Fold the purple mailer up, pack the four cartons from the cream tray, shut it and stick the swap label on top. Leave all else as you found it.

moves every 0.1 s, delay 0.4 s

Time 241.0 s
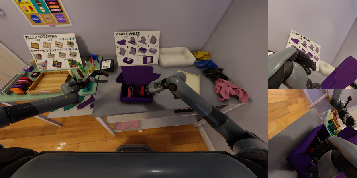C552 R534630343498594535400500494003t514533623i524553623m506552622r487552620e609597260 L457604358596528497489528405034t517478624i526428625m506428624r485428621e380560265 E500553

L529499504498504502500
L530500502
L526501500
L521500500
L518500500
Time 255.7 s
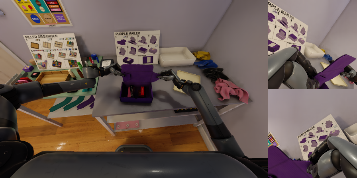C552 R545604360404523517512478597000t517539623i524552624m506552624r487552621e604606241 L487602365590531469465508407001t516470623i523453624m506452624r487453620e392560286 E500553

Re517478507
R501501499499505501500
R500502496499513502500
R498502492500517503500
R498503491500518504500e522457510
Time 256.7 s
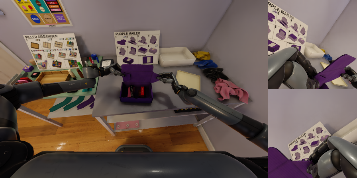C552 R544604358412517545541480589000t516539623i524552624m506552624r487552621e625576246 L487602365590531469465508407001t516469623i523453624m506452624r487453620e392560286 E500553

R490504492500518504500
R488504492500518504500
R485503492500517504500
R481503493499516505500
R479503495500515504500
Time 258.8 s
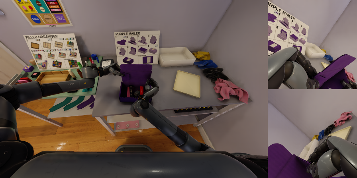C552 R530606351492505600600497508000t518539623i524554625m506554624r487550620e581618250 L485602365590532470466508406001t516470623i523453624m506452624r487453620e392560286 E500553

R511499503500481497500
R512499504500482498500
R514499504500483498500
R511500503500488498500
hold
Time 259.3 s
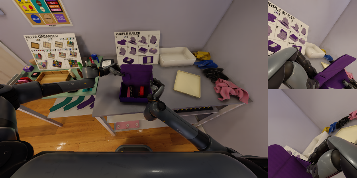C552 R535606351461509592591491540000t517539623i524553624m506552624r487550620e604606244 L486602365590532469465508407001t516470623i523453624m506452624r487453620e392560286 E500553

R500500501500498500500
hold
Rt505536481i498479489m500490495
Rt502518493i499489496m500495498r500498499
Rt501500500i500499500m500499500r500501500
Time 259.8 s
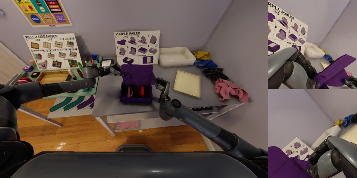C552 R539606351444511582581488557000t517539623i524552624m506552624r487551621e614596243 L487602365590531469465508407001t516470623i523453624m506452624r487453620e392560286 E500553

Rt500499500i500501500m500501500
Rt500499500i500502500m500502500r500502500
Rt500499499i500502499m500503499r500503500
Rt500498499i500503499m500504499r500504500
Rt500491500i501511500m500510500r499509500
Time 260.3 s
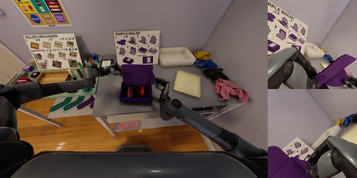C552 R539606351443510581581488558000t517536624i524553625m506553624r487552621e614596243 L487602365590531469465508407001t516470623i523453624m506452624r487453620e392560286 E500553

Rt500487501i502518500m500515501r499514500
Rt500490501i501514500r499511500 Lt507460480m500515491
Ri501506500r499509500
hold
hold
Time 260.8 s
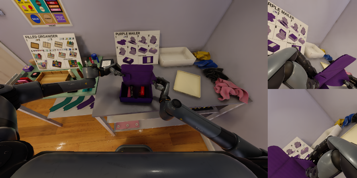C552 R539606351443510581580488558019t517528623i525565624m506564624r486562621e614596243 L487602365590531469465508407001t516470623i523453624m506452624r487453620e392560286 E500553

hold
hold
R507501495500496499500
R518502487500489498500
R524501484500483497500
R523501487500482497500
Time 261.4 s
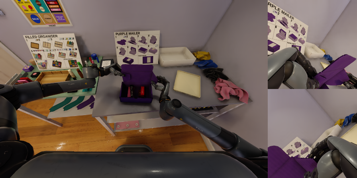C552 R539606351443510581580488558031t517523624i526571624m506570624r485570621e614596243 L487602365590531469465508407001t516470623i523453624m506452624r487453620e392560286 E500553

R518499496499482497500
R515498505499482496500
R513497510500482496500e506481500
R512496512500483497500
R510496511500486497500e497510494
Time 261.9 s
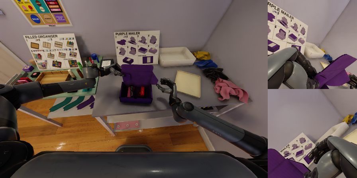C552 R547606345425514564563485576031t517523624i526571624m506570624r485570621e627574236 L487602365590531469465508407000t516470623i523453624m506452624r487453620e392560286 E500553

R508498509500489497500e495516493
R509499509500492498500e498507501
R506499509499492498500e503491514
R504497510500488498500e509465533
R507496512500485497500e508455542
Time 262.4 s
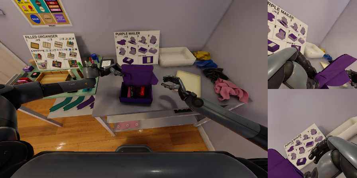C552 R553604349410520538535482592031t517523624i526571624m506570624r485570621e627573234 L487602365590531469465508407000t516470623i523453624m506452624r487453620e392560286 E500553

R511495513500484497500
R510496512500485497500
R506498507499490498500
hold
hold
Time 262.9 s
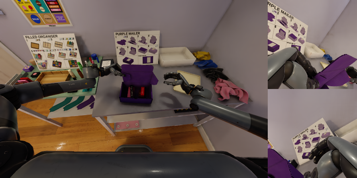C552 R556603354405525516512481597031t517523624i526571624m506570624r485570621e629558250 L487602364590531469465508407000t516470623i523453624m506452624r487453620e392560286 E500553

hold
hold
R499500500
R497498502499496499500t500497500i500503500m500503500r500503500
R492497506497489498500
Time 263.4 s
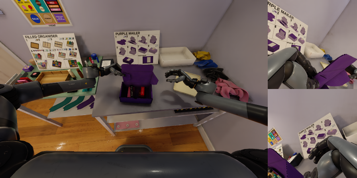C552 R559602355404527505500482598031t517523624i526571624m506570624r485570621e629556255 L487602365590531469465508407000t516470623i523453624m506452624r487453620e392560286 E500553

R488497509495484497500r500503500
R485497510494483497500
R480497508495487497500t500499500
R472498505498494498500
R469499502
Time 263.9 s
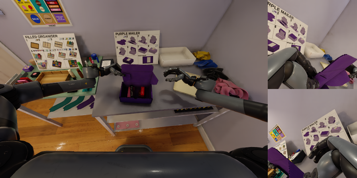C552 R555601357405530490485486598036t517521624i526573624m506573625r485573621e627556262 L487602365590531469465508407000t516470623i523453624m506452624r487453620e392560286 E500553

R471500502500500500500
R474500502
R476500502
R477499501
R477499501
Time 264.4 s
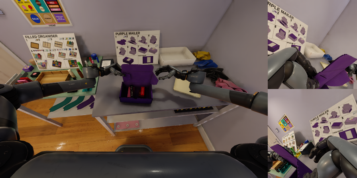C552 R541601359408531477473491596037t517520624i526574624m506573625r485574621e623558271 L487602365590531469465508407000t516470623i523453624m506452624r487453620e392560286 E500553

R482500501
R490501501t501503499
R496501500
Rt501503500
Rt501503500
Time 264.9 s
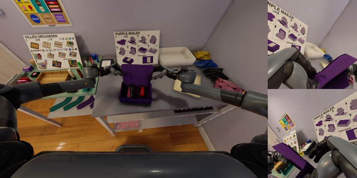C552 R530601359408532477473491596039t516518624i526574624m506573625r485574621e621561275 L487602365590531469465508407000t516469623i523453624m506452624r487453620e392560286 E500553

Rt501500500i500496500m500495500r500496500
hold
Rt501499500i500496500m500495500r500496500
Ri500496500m500495500r500496500
Ri500496500m500495500r500496500
Ri500496500m500495500r500496500
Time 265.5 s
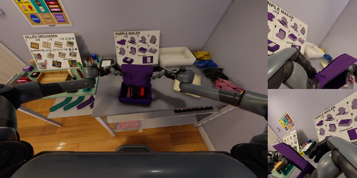C552 R529601359408532477473491596037t516518623i526572624m506571625r485572621e621561275 L487602365590531469465508407000t516469623i523453624m506452624r487453620e392560286 E500553

Ri500496500m500495500r500496500 Lt508460479m500515490
Ri500496500m500495500r500496500
Ri500496500m500495500r500496500
Ri500496500m500495500r500496500
Ri500496500m500495500r500496500
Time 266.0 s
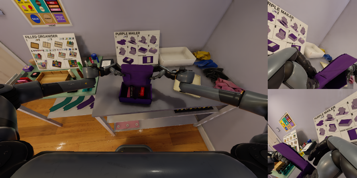C552 R529601359408532477473491596031t516517623i525566624m506563625r486566621e621561275 L487602365590531469465508407000t516469623i523453624m506452624r487453620e392560286 E500553

Ri500496500m500495500r500496500
Ri500496500m500495500r500496500
Ri500496500r500496500
Ri500496500m500499499r500496500
Ri500495500m500500499r500495500
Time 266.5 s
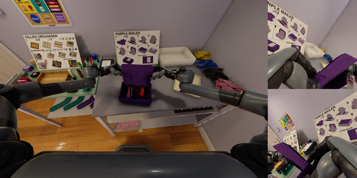C552 R529601359408532477473491596025t516517623i525560624m506556625r486560621e621561275 L487602365590531469465508407000t516469623i523453624m506452624r487453620e392560286 E500553

Rt500505500i500498500m500498499r500495500
Rt501520497i499493497m500494498r501494500
Rt503535490i499486492m500489495
Rt505543483i498480488m500486492r501494497
Rt504534486m500487493r501492496
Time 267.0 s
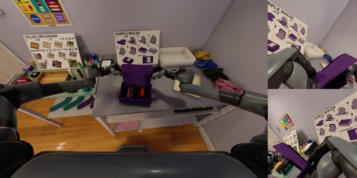C552 R529601359408532477473491596021t516516623i524554625m506554625r487553621e621561275 L487602365590531469465508407000t516469623i523453624m506452624r487453620e392560286 E500553

Rt503529488i499483492m500487494
Rt504532486i498482491m500485493r500495497
Rr500495497
Rt504535484i498479490m500485492
hold
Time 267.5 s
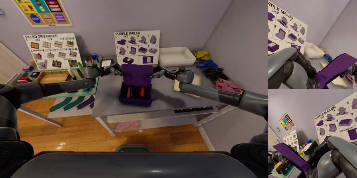C552 R529601359408531477473491596001t517531622i524548622m506550623r487547620e621562275 L487602364590531469465508407000t516469623i523453624m506452624r487453620e392560286 E500553

hold
hold
hold
Rm500485491r500497499
hold
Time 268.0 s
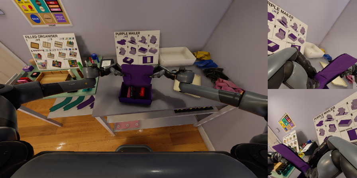C552 R529600360408531478474491596001t517530622i523547623m506548624r488546619e621562275 L487602364590531468465508407000t516469623i523453624m506452624r487453620e392560286 E500553

hold
R500503493507499498500 L498503493507500500500
R500505485515499497500 L497504486515500499500
R500507482518499497500 L497506482518500499500
R499509483519499498500 L497507483518499498500
R500510484518500498500 L498508485518500498500
R500511484518500497500 L498509485518500499500
R499513485518499497500 L498511485518500499500
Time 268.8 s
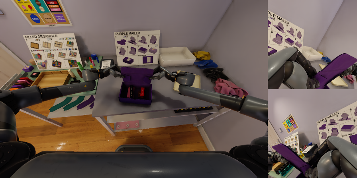C552 R528601355409537484473474593001t517529622i523546623m506547625r488545619e622566269 L487603360590535475465526410000t516469623i523453624m506452624r487453620e389566281 E500553

R500514486518499497500 L498512486518500498500
R500514488517500497500 L498512488516500498500
R500514490515500497500 L498512490515500499500
R500513492514500497500 L498511491514500499500
R500512494512500498500 L498510493512500499500
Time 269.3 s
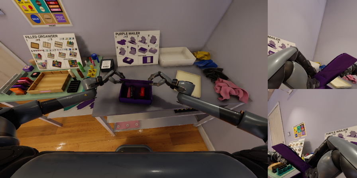C552 R527606347410543499472444578001t517530622i523546623m506547625r488545619e622578258 L486607352592538488467557425000t517469623i523453624m506452624r487453620e388577271 E500553

R500509497507500498500 L498507497507500500500
L499504500
hold
hold
Lt503478492i499509496m500508495r500503499
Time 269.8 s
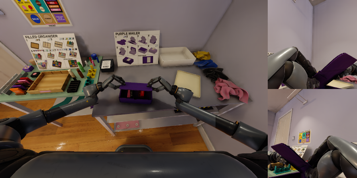C552 R527610342411544510471427562001t517530622i523546623m506547624r488545619e620585252 L485611347593537498469574441000t517469623i523453624m506452624r487453620e389584266 E500553

Lt501500500i500501500m500501500r500501500
Lt500501500i500499500m500499500r500499500
Lt500501500i500499501m500498500r500498500
R500503501t505537483m500485490r500498500 Lt500500499i500498500m500497499r500497500
Lt500501499i500498500m500497500r500497500
Lt500504500i501486500m500489501r499487500
Rr500497499 Lt500509500i502477499m500486500r499485500
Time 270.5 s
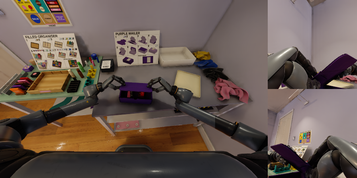C552 R527610342411544510471427562001t516529622i523546623m506547624r488545619e620585252 L485612347593537498469574440005t517473623i524451624m506451624r487452621e389584266 E500553

L499500501t500514500i503474498m500483500r498482500
Lt500520499i502478499m500483500r499484501
Lt501521499i501485501m500482501r498482501
Lt500513499m500486500r499487500
Lt500501500m500492500r499491500
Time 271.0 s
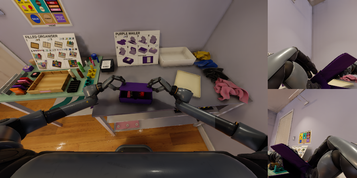C552 R527610342411544510471427562001t516530622i523546623m506547624r488545620e620585252 L485612347593538498468574440034t517484623i526431624m506436624r486436621e389584266 E500553

Lt500494501
hold
Lt500495501
Lt500496501
Lt500496500
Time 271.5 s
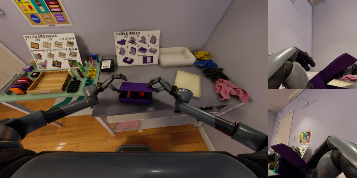C552 R527610342411544510471427562001t516530622i523546623m506547624r488545620e620585252 L485612347593538498468574440067t517500623i527416625m506417624r484416621e389584266 E500553

hold
hold
hold
hold
hold
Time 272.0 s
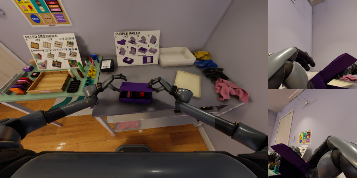C552 R527610342411544510471427562001t516530622i523546623m506547624r488545620e620585252 L485612347593538498468574440062t517495624i527416625m506417624r484416621e389584266 E500553

hold
Le499494504
Le496485508
Ri498482490 Le496480513
Lt499499501e496479514
Le497479513
Lt500500501e499478515
Le500478515
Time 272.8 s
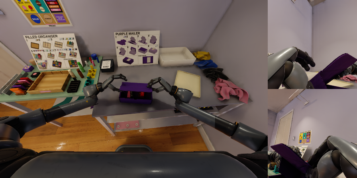C552 R527611342411544510471427562001t516530622i523546623m506547624r488545620e620585252 L485612347593538498468574440062t517495623i527416625m506417624r484416621e388579269 E500553

Le502478516
L490499501t500500499
L476497502
L467496502
L466495502499500501500t500499500
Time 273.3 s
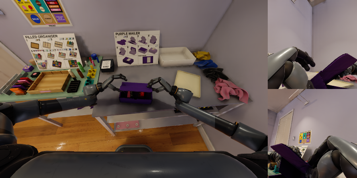C552 R527610342411544510471427562001t516530622i523546623m506547624r488545620e620585252 L485612347593538498469574440062t516495624i527416625m506417624r484416621e387566277 E500553

L473492501499499506500t500497500
L484489498500497513500t500496500
L494487496499495516500t500496500
L500487495499495517500
L504487495499495518500
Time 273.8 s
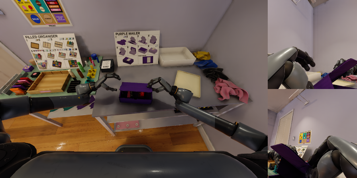C552 R527611342411544510471427562001t516530622i523546623m506547624r488545620e620585252 L471610348592540498467573440061t517494624i527416625m506417624r484416621e383559273 E500553

L506487495499495519500
R500507498505500499500 L506487495499495518500
R499513493513500498500 L506487495500495518500
R499517492516500497500 L507488494500495518500
R499517493516500497500 L507489494499495518500
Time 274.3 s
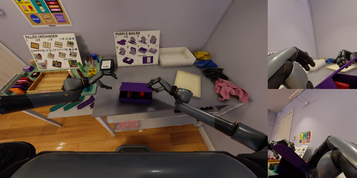C552 R527611342411544510471427562001t516530622i523546623m506547624r488545620e620585252 L469604345575566505452559435057t517490624i527416625m506417624r484416621e378544263 E500553

R500515494514500498500 L506490496499496516500
R500514496511500498500 L505491498499496513500
R500512497509500498500 L505493497499496512500
R500509498507500498500 L507492496500496514500
R500507499505500498500 L510491495499496516500
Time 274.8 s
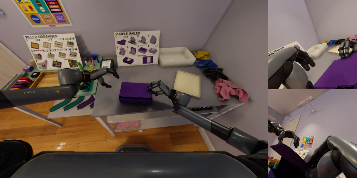C552 R527616339412542521469415542001t516530622i523546623m506547624r488545620e616593248 L471598342547588510442539429057t517490624i527416625m506417624r484416621e379532260 E500553

R500506500504500498500 L518492493499496517500
R500506500503500498500 L529494491499497516500e520480531
R500505500502500499500 L541498491500497510500e527480540
L550503492500499504500e532488545
L554505492e534496546
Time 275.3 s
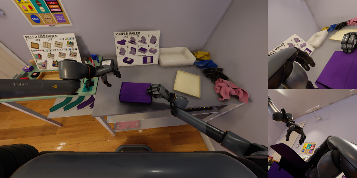C552 R527620337412539527468409528001t516530622i523546623m506547624r488545620e614596247 L474594340521597511440522423057t517490624i527416625m506417624r484416621e384521266 E500553

L554505492e538500544
L547509491500498500500e538503539
L537516489499496500500e535506532
L522519490498495501500e525510523
L507519492498494501500e514511514
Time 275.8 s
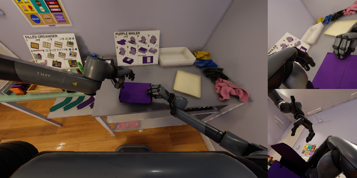C552 R527621337412539528468409525001t516530622i523547623m506547624r488545620e613596247 L499595335508599510440513421057t517490624i527416625m506417624r484416621e402515289 E500553

L499519493498494501500
L497519493497494501500
L498513496498496501500
L499506499
hold
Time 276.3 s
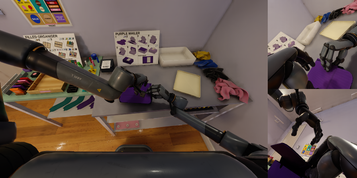C552 R527621337412539528468409525001t516530622i523547623m506547624r488545620e613596247 L512603329505600508447510416057t517490624i527416625m506417624r484416621e414519301 E500553

Ri498483490m500484489r500497498
hold
hold
hold
L499499500
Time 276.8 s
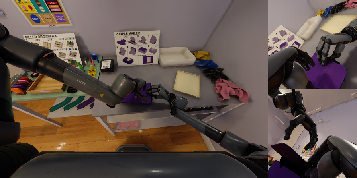C552 R527621337412539529468409525001t516530622i523547623m506547624r488545620e613596247 L511608328504600506451507413057t517490624i527416625m506417624r484416621e415521303 E500553

hold
hold
R500505501
R500507501
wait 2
L499513499501499500500
L498523496502498499500
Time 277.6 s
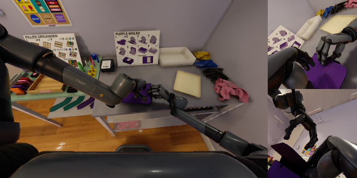C552 R527621337412538529468409525001t516530622i523547623m506547624r488545620e613596247 L511608328504600506451507413057t517490624i527416625m506417624r484416621e415521303 E500553

L497522496506499497500
L497515496510500494500
L498511495513500492500e493526502
L497511496515500492500
L498511498516500491500
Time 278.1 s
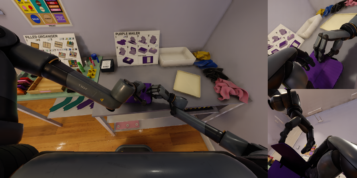C552 R527621337412538528468409525001t516530622i524547623m506548625r488546620e613596247 L511615326505599511452512413057t517490624i527416625m506417624r484416621e415529305 E500553

L498511499516500490500
L497511501517500490500t501500500
Ri498483491 L497511503517499491500t502500500e501529500
L497511504516499491500e505525501
L498511506516500491500e507524501
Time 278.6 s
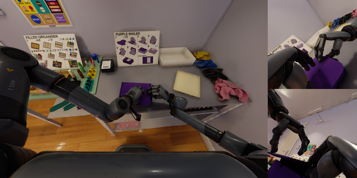C552 R527622338412539529468409525001t516530622i523547623m506548624r488546620e613596248 L510619325521590538456543421057t516490623i527416625m506417624r484416621e411545305 E500553

L499510508514501492500
L499509509512500493500
L499506507507500496500t501498501
Lt501497501
L500501504501500500500
